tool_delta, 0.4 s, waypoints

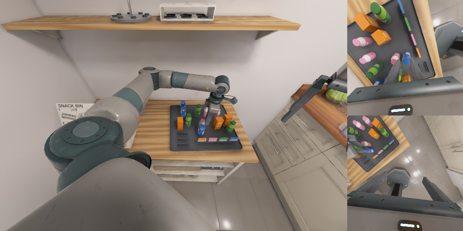R 387 259 183, 0 100 0, 71 0 -71, 128. L 208 553 470, -3 100 3, -25 2 -97, 33. Base. Head 45 47. Camera 715, 0 73 68, 100 0 0

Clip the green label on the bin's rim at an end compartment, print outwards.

R500501500500500500500 L614527517498503471500 B500500500 E499500
